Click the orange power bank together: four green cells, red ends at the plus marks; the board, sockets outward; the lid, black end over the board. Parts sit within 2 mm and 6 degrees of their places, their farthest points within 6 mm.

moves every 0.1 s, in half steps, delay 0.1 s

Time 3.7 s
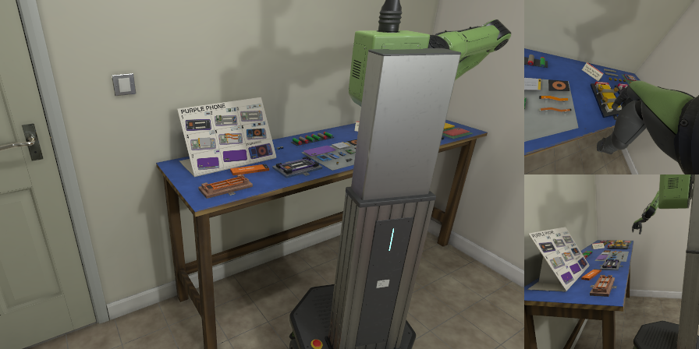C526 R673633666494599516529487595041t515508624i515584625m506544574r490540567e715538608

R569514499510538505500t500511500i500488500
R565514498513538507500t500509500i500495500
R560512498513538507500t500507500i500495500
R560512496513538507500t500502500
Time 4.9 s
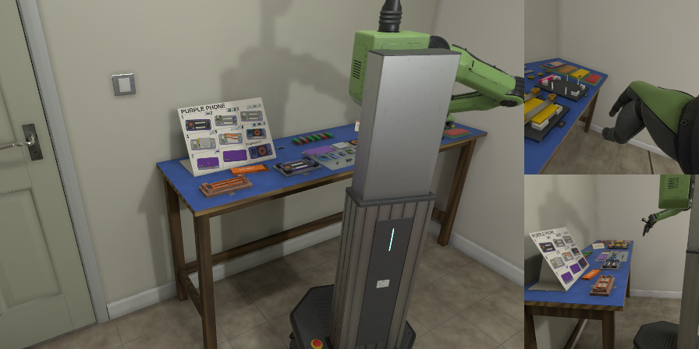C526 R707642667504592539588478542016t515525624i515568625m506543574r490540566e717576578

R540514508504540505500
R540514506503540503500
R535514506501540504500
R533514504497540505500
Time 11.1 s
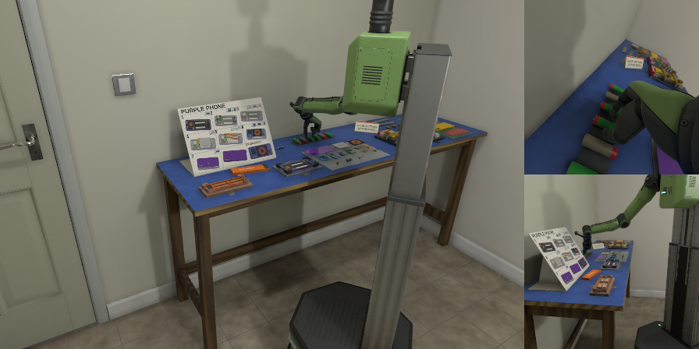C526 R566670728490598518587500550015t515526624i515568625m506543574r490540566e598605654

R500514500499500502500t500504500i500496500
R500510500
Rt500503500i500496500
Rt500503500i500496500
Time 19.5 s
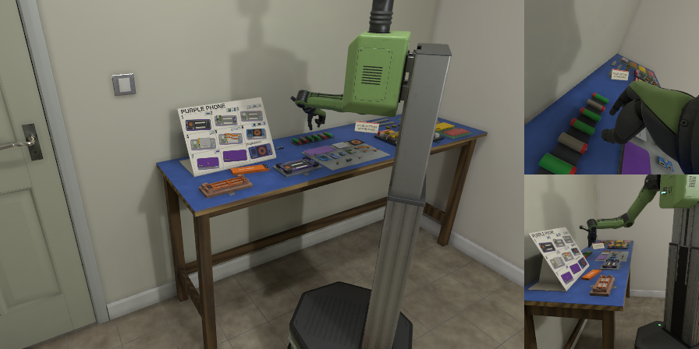C526 R570655717500597524585487552019t515524624i515571626m506544574r490540566e610605653

R486538543495502509500
R484542544497502510500
R487542538497500510500
R491538526496500507500
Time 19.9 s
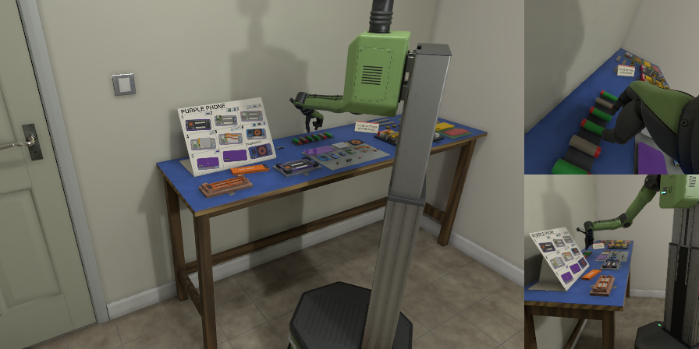C526 R567663725495598521586494551019t515524624i515571626m506544574r490540566e602605654

R494530516498500506500
R496522507499500504500
R499512504
hold
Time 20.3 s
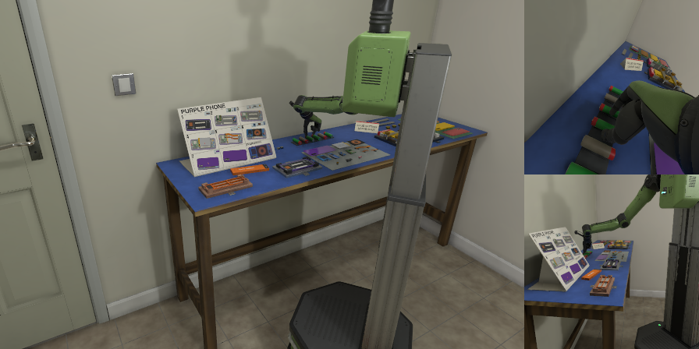C526 R566668728491598519586498551019t515524624i515571626m506544574r490540566e599605654

hold
hold
hold
R500506500500500500500
R500514500499498502500t500504500i500495500
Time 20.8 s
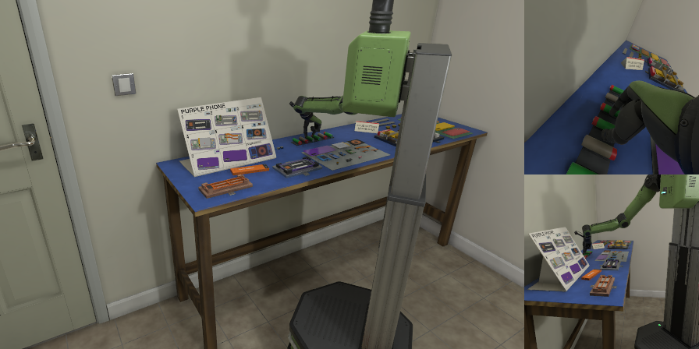C526 R566669729491598519586499551019t515524624i515571626m506544574r490540566e599605654

R500518500t500505500i500494500
R500518500499500502500i500494500
R498514499t500504500i500494500
R498510499499500502500t500504500i500494500
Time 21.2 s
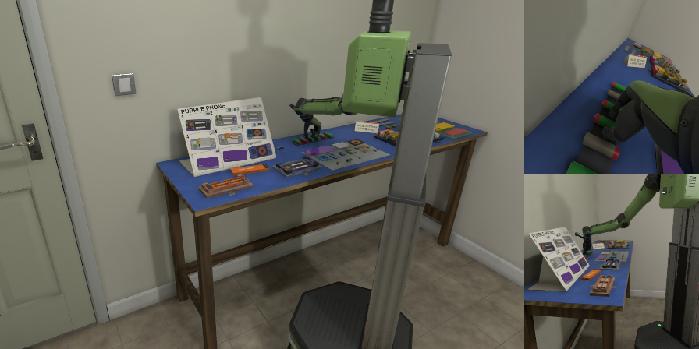C526 R566673729489598517586500551011t515529624i515565626m506544574r490540566e597606653

Rt500504500i500494500
Rt500504500i500498499
Rt500504500i500499499
Rt500504500
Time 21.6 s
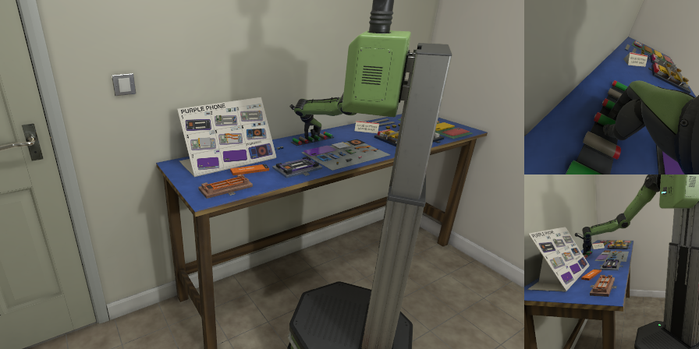C526 R566673729489598517586501551006t515533624i515562626m506544574r490540566e597606653

Rt500501499i501497499
Rt500504498i501492498m500500499r500500499
Rt501508497i502487496m500500497r500500497
Rt501510497i502486496
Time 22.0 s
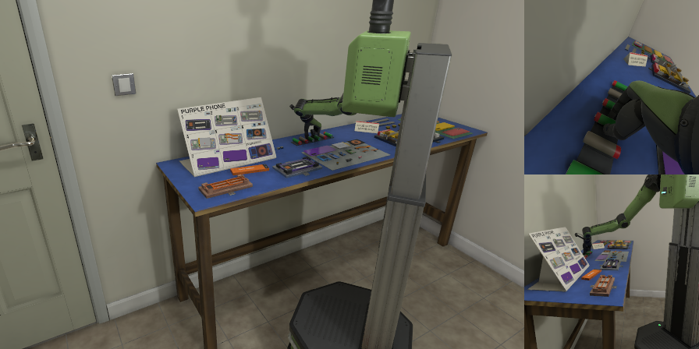C526 R566673729489598517586501551004t515534624i515561625m506544573r490540565e597606653

Rt501510497m500500497r500500497
Rm500500497r500500497
Rm500500497r500500497
Rm500500497r500500497
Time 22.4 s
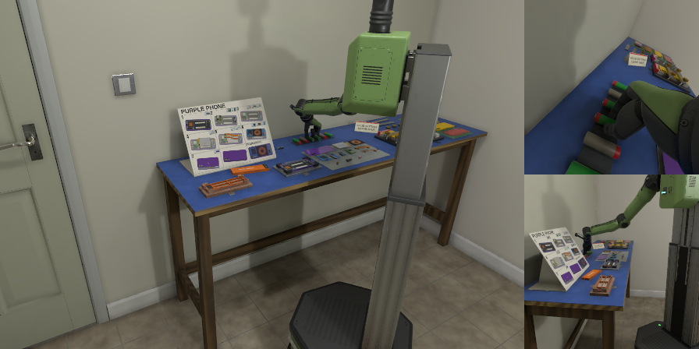C526 R566673729489598517586501551003t515534624i516560625m506544570r490540561e597606653

R500498500
R498486499501500498500m500500497r500501497
R498470499503500497500
R500448497505500494500
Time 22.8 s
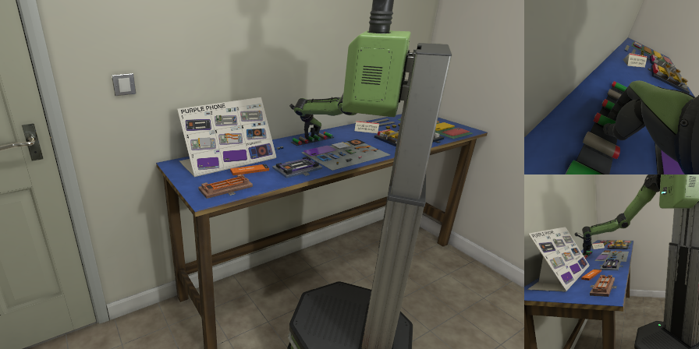C526 R566670728490598518586499551004t515534624i516560625m507544566r490541558e598605654

R501436493506498492500t501511497m500500497r500501498
R501438480508490491500
R502452463508484491500
R505468444508478494500
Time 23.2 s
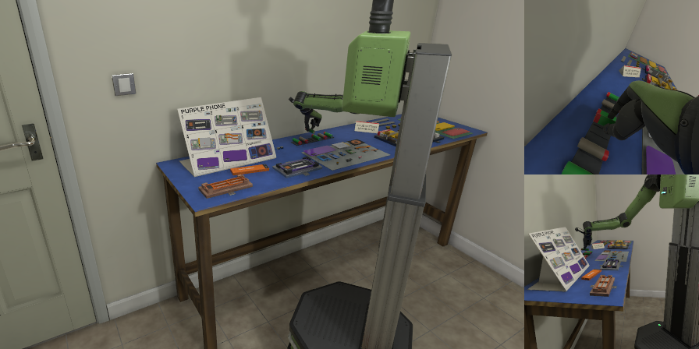C526 R566660726494597522583493555004t515534624i516560625m507544564r490542556e603604654

R507480428507472495500
R509486414505468497500
R509488407503466497500
R511490398500464497500
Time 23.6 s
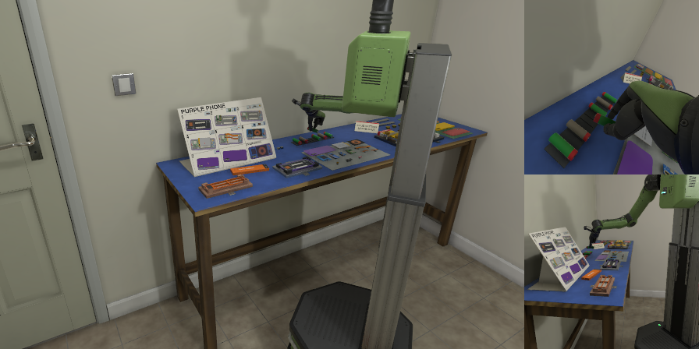C526 R568655708492596525568487572004t515534624i516560625m507544564r490542556e623604650

R513490396497466497500
R513490402494470501500
R512492419494478501500
R507496451494486501500
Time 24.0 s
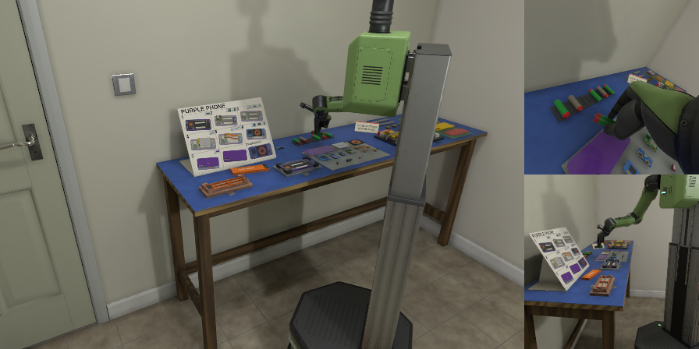C526 R571652689487597521551488585004t515534624i516560625m507544564r490542556e637599648

hold
hold
R497502500
hold
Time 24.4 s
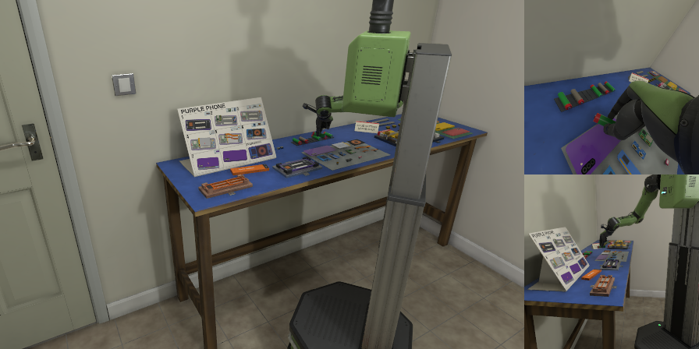C526 R571652687487597520549489586004t515534624i516560625m507544564r490542556e638599647

hold
B500500502
B500500508
B500500518
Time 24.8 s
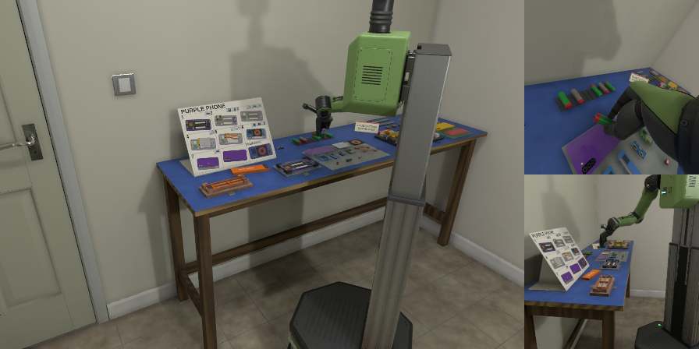C526 R570652686487597519549489587004t515534624i516560625m507544564r490542556e637599647

R498500499500500500500 B500500530
Rt502511497i501490497m500501499r499501500 B500500539
R496498499 B500500548
B500500556
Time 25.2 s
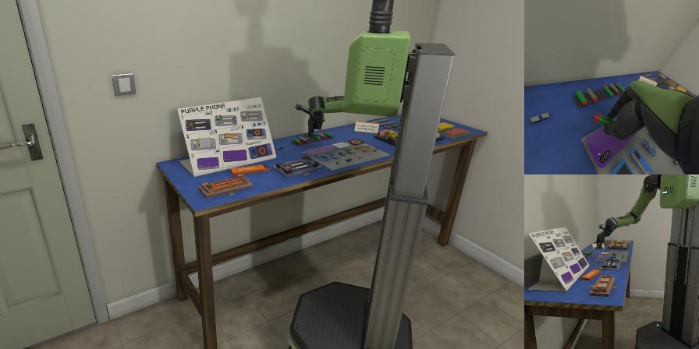C526 R559652683485597518541489591004t515534624i516560626m507545563r490543556e631599649

B500500563
B500500569
B500500575
R499500498 B500500580
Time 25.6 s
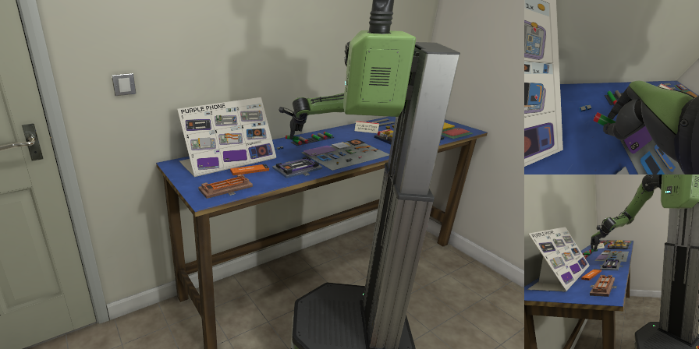C526 R534652674482597515524489597004t516534624i515560626m507545563r489543556e612599653

B500500583
B500500585
B500500586
B500500586
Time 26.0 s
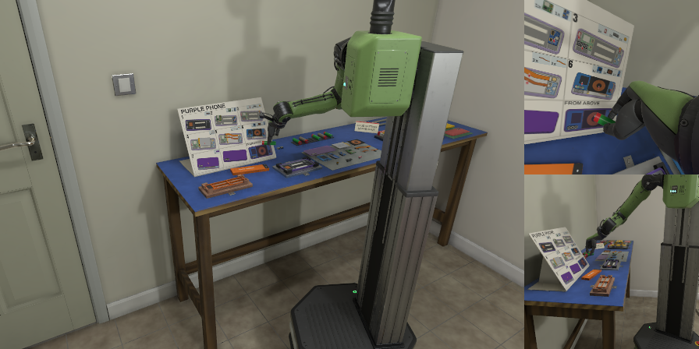C526 R503652651479597510497489599004t516534624i515560626m507545563r489543556e581599652

B500500584
B500500582
B500500578
B500500573
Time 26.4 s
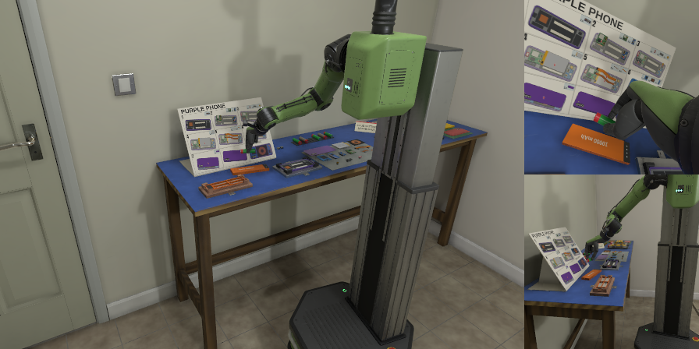C526 R482652626477597505474489596004t516534624i515560626m507545563r489543556e557599645

B500500566
B500500559
B500500551
B500500543
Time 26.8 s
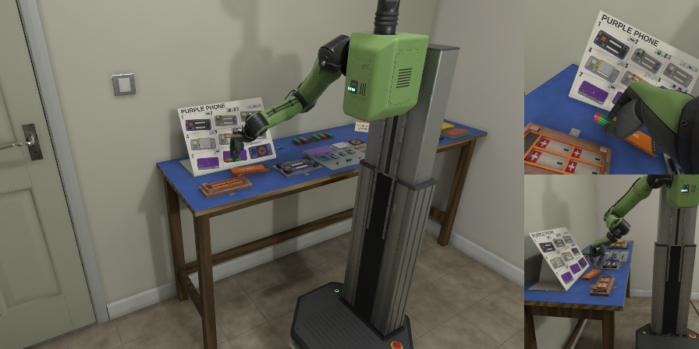C526 R471652606477597501459489591004t516534624i515560626m507545563r489543556e544599638

R502500500 B500500534
R502500502 B500500524
B500500514
R502500502
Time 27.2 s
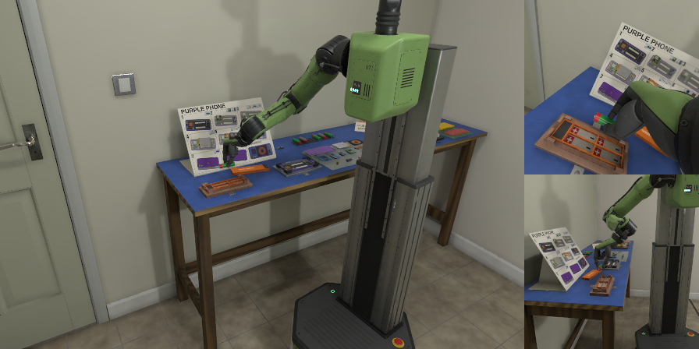C526 R466652595477597499451489587004t516534624i515560626m507545563r489543556e534599632

hold
hold
hold
R485518492496500497500
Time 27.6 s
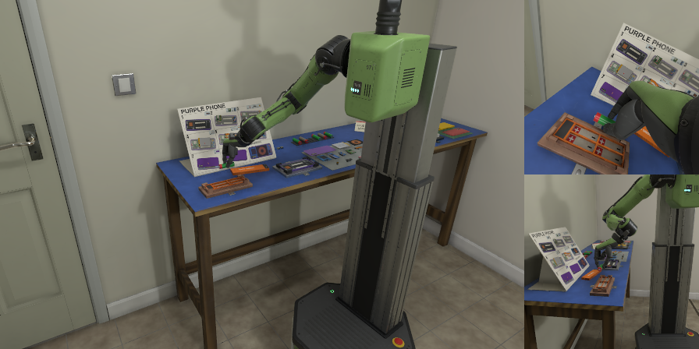C526 R466652595477597499451489587004t516534624i515560626m507545563r489543556e534599632

R470540485495498493500
R465552480493498491500
R470552481491498493500
R482542487493498495500
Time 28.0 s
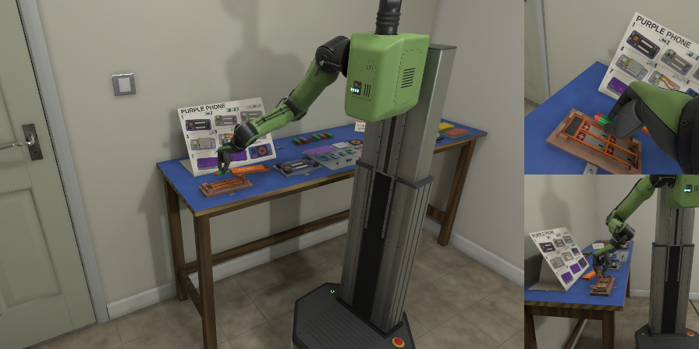C526 R461660592481598495450495586004t516534624i515560626m507545563r489543556e534604626

R491530493494498497500
R496514497
R500506500
R500500500
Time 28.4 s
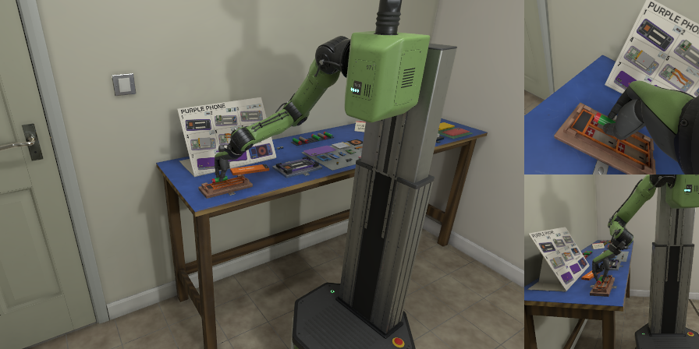C526 R459666590483598491449499586004t516534624i515560626m507545563r489543556e535608622

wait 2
R500500498
R498504498500500498500
R498510500
R500512500
R500510500498500500500
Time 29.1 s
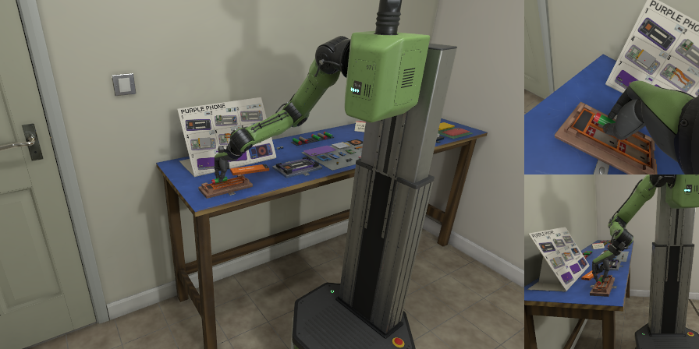C526 R459667590484598492449499586004t516534624i515560626m507545563r489543556e535609621

R500508500t500508497i501491497
Rt500503499i500497499
Rt500499500i500501500
Rt501498500i500502500
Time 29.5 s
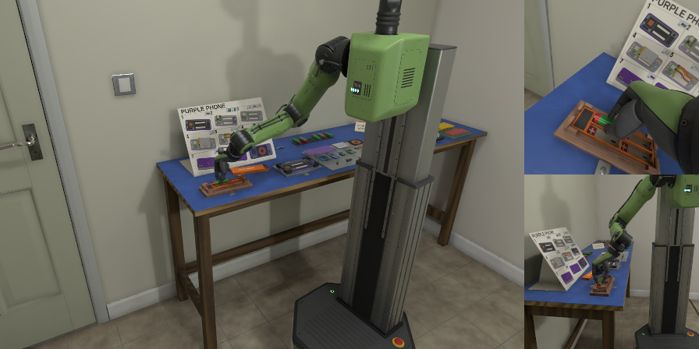C526 R459669590484598491449500586005t515533624i515561626m507545563r489543556e535609621

Rt501497500i500503500
Rt500497500i499504500m500500501r500500501
Rm500501503r500498505
Rt499498500m500498507r501497506
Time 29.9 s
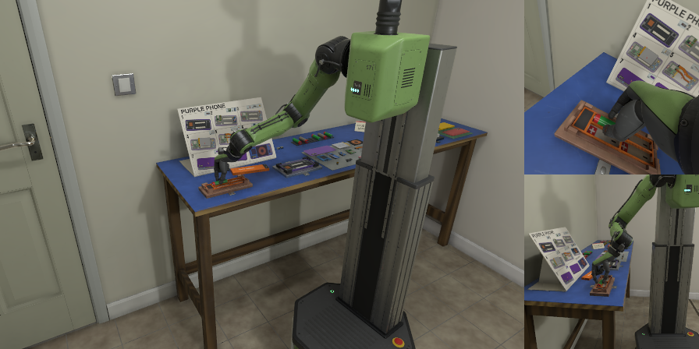C526 R459669590484598491449500586010t516530624i515564626m507545563r489543556e535609621

R502498498t499504500i501494500m499498511r501498509
R505492497
R507484493i501493499
R507484493t500504500i501493499m500500501
